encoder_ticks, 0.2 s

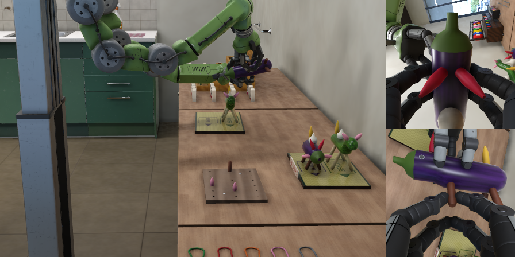R joints -12 22 49 56 158 132 133, 629 32 317, 23 49 -84, 87 28 41, 5, tips 18 -8 147, 18 13 146, -18 5 146, -18 -5 146. L joints 16 18 27 42 141 -114 -66, 619 98 289, 23 -94 23, 23 -18 -96, 39, tips 19 27 146, 18 -27 146, -18 -29 146, -18 30 146. Torso joints 780. Base. Camera 357 -1936 646, 3 96 -27, 100 -3 0
1909,2304,2604,2691,3848,3548,3562,5,18,-8,147,18,13,146,-18,5,146,-18,-5,146,2230,2249,2353,2522,3648,754,1295,39,19,27,146,18,-27,146,-18,-29,146,-18,30,146,780,0,0,2048

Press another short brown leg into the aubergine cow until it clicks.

1902,2303,2596,2693,3853,3535,3573,0,19,14,133,18,-20,127,-18,-24,126,-18,25,126,2230,2248,2353,2523,3648,754,1295,24,19,3,138,17,6,133,-19,6,131,-19,-5,133,780,0,0,2048
